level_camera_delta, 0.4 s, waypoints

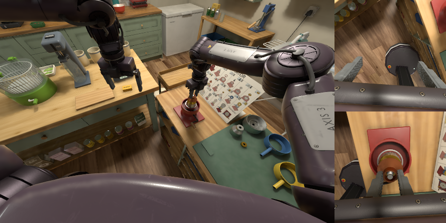R 159 491 475, 0 100 0, 88 0 47, 28. L -171 318 355, 0 100 0, 99 0 -12, 110. Base. Camera 691, 0 81 58, 100 0 0

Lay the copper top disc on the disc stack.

R499519499500500500491 L500500500500500500500 B500500500
